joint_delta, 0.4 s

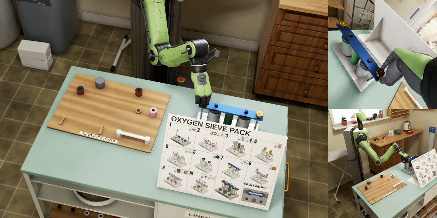R joints 33 14 106 -104 20, 586 -274 147, 0 0 -100, 91 -41 0, 10, tips 7 29 123, 15 64 125, 6 44 70, -10 42 62. Torso joints 706. Base. Camera 1391 -1108 1500, -49 39 -78, 58 81 4

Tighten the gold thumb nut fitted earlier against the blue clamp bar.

R501499501498501511t509492501i500506500m500500500r500500500 B500500501
